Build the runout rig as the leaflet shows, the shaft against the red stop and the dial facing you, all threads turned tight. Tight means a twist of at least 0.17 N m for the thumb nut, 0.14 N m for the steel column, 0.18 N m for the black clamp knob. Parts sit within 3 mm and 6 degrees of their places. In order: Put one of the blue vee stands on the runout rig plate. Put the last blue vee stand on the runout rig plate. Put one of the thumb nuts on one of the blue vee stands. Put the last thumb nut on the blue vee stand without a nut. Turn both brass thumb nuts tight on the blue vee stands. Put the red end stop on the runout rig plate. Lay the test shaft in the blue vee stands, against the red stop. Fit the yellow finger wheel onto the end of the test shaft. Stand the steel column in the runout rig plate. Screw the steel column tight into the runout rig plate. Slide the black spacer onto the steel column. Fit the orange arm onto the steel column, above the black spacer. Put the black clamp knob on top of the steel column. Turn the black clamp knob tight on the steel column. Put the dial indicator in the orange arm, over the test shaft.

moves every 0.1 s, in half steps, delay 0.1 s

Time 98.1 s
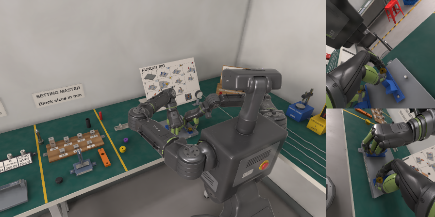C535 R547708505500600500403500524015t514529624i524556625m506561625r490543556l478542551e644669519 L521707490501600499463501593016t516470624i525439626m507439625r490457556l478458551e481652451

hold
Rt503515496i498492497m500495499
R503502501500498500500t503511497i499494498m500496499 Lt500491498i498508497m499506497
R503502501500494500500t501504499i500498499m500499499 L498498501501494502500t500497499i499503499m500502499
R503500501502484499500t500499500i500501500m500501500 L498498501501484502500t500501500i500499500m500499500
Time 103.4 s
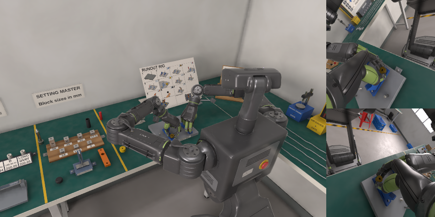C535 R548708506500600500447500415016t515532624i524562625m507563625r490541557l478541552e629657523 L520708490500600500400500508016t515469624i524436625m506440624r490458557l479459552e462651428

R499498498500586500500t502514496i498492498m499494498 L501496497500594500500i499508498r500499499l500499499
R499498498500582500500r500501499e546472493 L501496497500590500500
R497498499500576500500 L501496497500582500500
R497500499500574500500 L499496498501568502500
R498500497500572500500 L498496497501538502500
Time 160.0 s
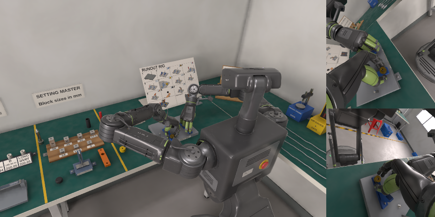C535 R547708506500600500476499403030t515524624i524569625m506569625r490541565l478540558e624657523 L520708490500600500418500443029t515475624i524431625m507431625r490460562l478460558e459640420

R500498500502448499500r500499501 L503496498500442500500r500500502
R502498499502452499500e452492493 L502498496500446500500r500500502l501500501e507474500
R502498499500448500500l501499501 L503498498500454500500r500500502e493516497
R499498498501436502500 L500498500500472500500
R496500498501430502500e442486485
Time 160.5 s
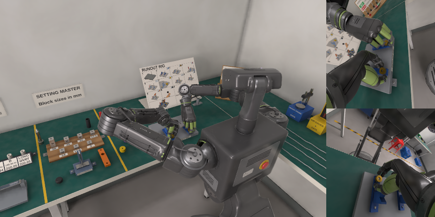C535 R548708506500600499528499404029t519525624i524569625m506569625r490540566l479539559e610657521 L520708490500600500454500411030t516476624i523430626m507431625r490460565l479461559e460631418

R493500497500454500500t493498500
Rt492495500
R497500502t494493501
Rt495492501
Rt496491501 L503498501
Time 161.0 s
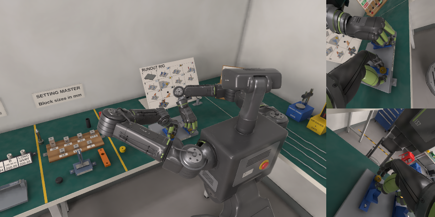C535 R547708505500600499553499415024t514529624i524569625m506569625r490540566l479539560e603655519 L520708490500600500456500410030t516476624i523430626m507431625r490460566l479460559e460632418

Rt498490501
Rt499490501
Rt499489501
Rt499489501 L503498501
Rt499488500
Rt500488500
Rt500492501m501499500 Li500502500m500501500
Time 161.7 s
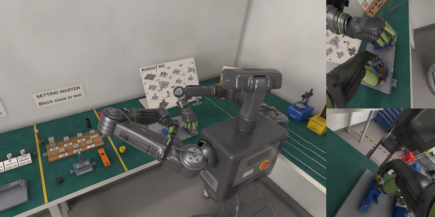C535 R547708505500600499553499415026t514527624i524569625m506569625r490540566l479539560e603655519 L520708490500600500456500410030t516476624i523430626m507431625r490460566l479460559e460632418

Rt500501501i500496500m501495500 Lt499491501i500505500m500505500
Rt500503501 Li500505500
Rt500505500m500495500 Lt500496500i500506500m500505500
Rt501500500i499500500m499500500 Lt500498499i500503500
Rt501504499i499497500m499498499r500500499l500500499 L502498499502498499500t500494498i500502499
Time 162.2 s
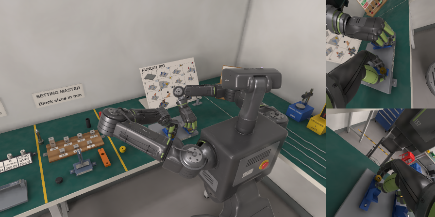C535 R547708505500600499553499415020t515531624i524567625m507565625r490540566l479539560e603655519 L520708490500600500456500410020t515471625i523435626m507436625r490460566l479460559e460632418

Rt501509497i499495499m500495498r500500497l500500498 Lt501488496i500504498m499503498r500500497l500500498
Rt501514495i499492498m500493497l501500497 L502498499500500500500t501482495i499506498m499505498
Rr500500497 Lt501484495m499505498r500500497l501500497
R503500501501514502500t501510497i499492498r500500497l501501497 L503498501500514500500t501485496i499507498r500500497e508484504
R503500501501532502500t501507498i499493498m500496499r500500497e524496508 L503498501500536500500l501499498
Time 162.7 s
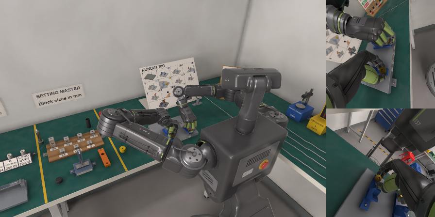C535 R546708505500600499553499415016t515534623i523567626m506563625r490540563l479539557e603655519 L520708490500600500456500410016t515469624i524436625m506438624r490460563l479460557e460632418

R503498501500544500500r500500497l500500498 L504496502501548502500r500500497l500500498e496520501
R503498501500550500500t502510497i499492498m500495499r500500497l500500498 L504496502500552500500l500500498e484560498
R502500499500556500500t502512497m500494498l500500498 L504496502500560500500r500499497l500500498e483590504
R502500499500562500500t502510497m500495498r500501497l500501498 L503496501502568499500e493592512
R502500499500568500500t502508498i499494499m500498499l500501498 L503496501502576499500r500499498l500499498
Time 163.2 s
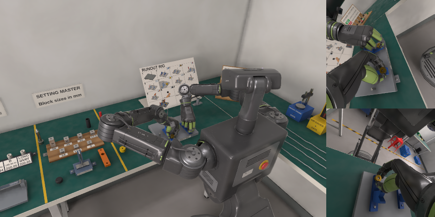C535 R547708506500600500514500401015t515534623i524566625m506562625r490540559l479540553e612655521 L520708490499600500422499437016t515469624i524437625m506439624r490460559l479460554e458641418

R503498498500578500500t502509497e569500507 L503494501500586500500
R503498498500584500500t503511497i499494499m500498500r499501499l500501499 L503494501500592500500r500499498l500499498
R503498498500586500500t503513496i499493498m500497499 L503496501499594498500
R502498496501586502500t503509497i499495498m500499500r499502499l500501499e570484497 L504494499500594500500
R501498494501586502500t503511497i499494498 L503494498500594500500t499486495i498509497r499498499l500499499
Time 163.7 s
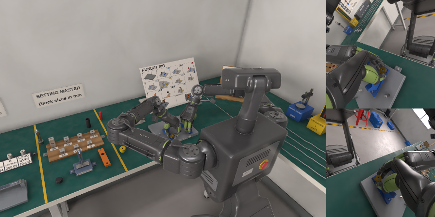C535 R547708506501600500443501418015t514533624i524565625m506561624r490541557l478541551e631655523 L520708490500600500401500513016t516468624i524436625m506439624r490458556l478459551e464652431

R499498496498582501500t504513496m500499499 L502494499500592500500e555496569
R499498496498576501500t504515495i499494498m500498499 L502494499500584500500e554484563
R498498494500570500500r500501500 L502494499501574502500
R497498495502568499500 L501494497499548503500
R496498493502566499500t505514496e503512501 L498494497t499488496
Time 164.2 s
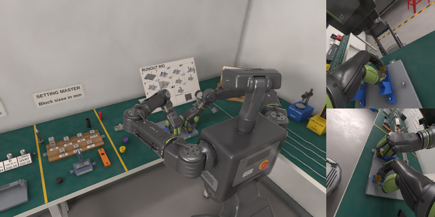C535 R548708506500600500402500479015t513533624i524564625m506560624r490543556l478542551e644647521 L521708491501600500441500581015t515467624i524435625m506439624r489457555l478458551e477652447

R494498494500556500500t506514496e497538502
R493496497501530502500e497528502 L498494497500500500500
L498496497
R493498497502502499500t507515495i499495499
hold
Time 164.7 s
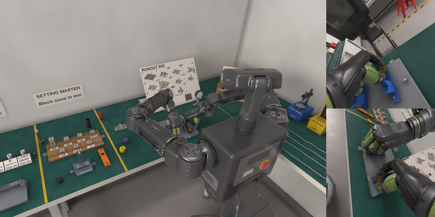C535 R548708506500600500402500517015t513532624i524564624m506560624r490543556l478542551e645651521 L521708491500600500448500585015t515467624i523435625m506440624r489457555l478458551e479652449

Rt507516495
R493496497501496502500t504510497i499497499m500499500 L498496497500498500500t500493498i499507498m500501499
R492496496501492502500t500502500i500499500m500501500 L496496498500492500500t500499500i500501500m500501500
R494498494500480500500t500498500i500502500m500502500 L495496496500478500500t500502500i500498500m500498500
R495498496502454499500t500497500i500504500m500504500 L497498495500454500500t500504500i500496500m500497500
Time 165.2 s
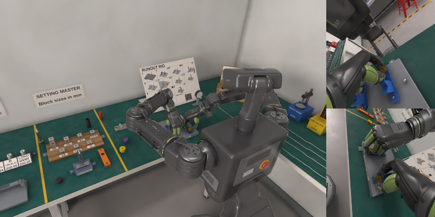C535 R548708506500600500401500516016t513530624i523564625m506560624r490543556l478542551e645651521 L521708491500600499445501584016t514467624i523434626m505439624r489457555l478458551e478652448

R496498498502436499500t501497500i500505500m500505500e491486501 L498498497500434500500t500505500i500496500m500496500e461500459
R497498499500430500500i500501500 L498498497500424500500i500497500
R498498501501428502500m500502500e479526504 L498498497501420502500i500500499m500498500
R500498500501424502500t500500499i500499500 L501500497500416500500i500501500
R502498499500418500500t500499499i500501500m500502500r500498502l500499502 L501500497502412499500t501502500m500498500r500502504l501502503e456490433
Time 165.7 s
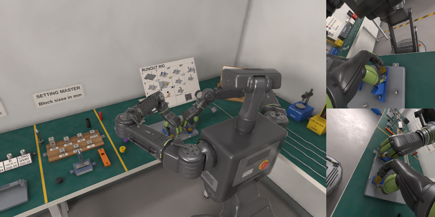C535 R547708506500600500406500467026t514526624i524567625m506565624r490543556l478542551e642652521 L520708490500600499411500545025t514472624i524430626m505435625r489457556l478458551e468652437

R501498497500416500500t501499500m500503501r500497504l500499503 L501500497502410499500m500497500r500501504l500501503
R499498498501416502500i500502500r500498507l501498506 L501498497500410500500t501502501m501497501r500502507l500501503e470474441
R502498499501420502500t501499501i500502501m500502501l500499504 L499498496500416500500r500501504l501501506
R502498499500428500500r500500503 L501498497500424500500r500500504e488452464
R502498499502434499500r500500502l500500502 L502498499500428500500t500501500r500500502l501501504
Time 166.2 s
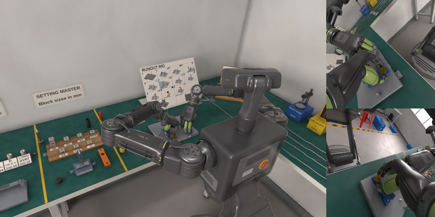C535 R547708506499600500462500407029t514525624i524568625m506568625r490540562l478540556e626658523 L520708490500600500410499457029t515475624i523431626m506431625r490459562l478460555e459646420

R500498500502440499500r500500502 L502498499500434500500r500500502e505444489
R500498500500444500500r500500502 L502498496500440500500l500501501e502472492
R502498499500444500500r500500502l501500502 L503498498500444500500r500500501e497506495
R502498499501436502500 L503496501502462499500r500501501
R498500497501428502500e438482486
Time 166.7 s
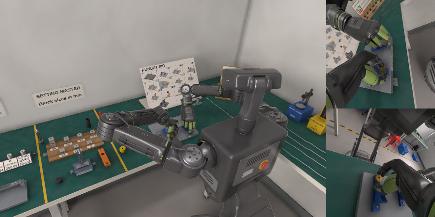C535 R547708506500600499519499402030t518524625i524569626m506569625r490540565l478540558e611658521 L520708490500600500450500413030t515476625i524431626m506431625r490459565l478461559e458637417

R493500497502448499500t493500499 Lr500501501
R489500495502478499500t490497500 L496500498
Rt490493500
R497500502t494492500
Rt497500501i500494500m500496501 Lt500495500i500505500m500505500
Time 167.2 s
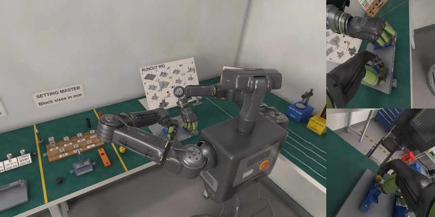C535 R547708505500600500553500415024t515530624i524569626m506569625r490540566l479540559e603655519 L520708490500600500456500410030t515476625i524431626m506431625r490460566l478461559e458638416

Rt501501501m500496500 Li500506500
Rt502502501i500494500m500495500 Lt500495500i500506500m500505500
Rt502502500i500499499m500494499 Lt500495500i500505500m500505500
Rt502503499i499495498m500498499 Lt500498499i500502499m500501499
Rt501508498i499492498m500496498r500500498l500500498 Lt501493498i499504499m500503499r500499499l501499499
